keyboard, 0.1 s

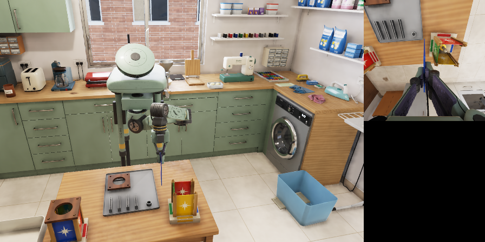R -90 726 1066, 3 97 -24, 99 1 14, 2. Base. Camera 1803, 1 43 90, 100 -2 0

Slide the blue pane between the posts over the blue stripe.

> d24 s2 x2
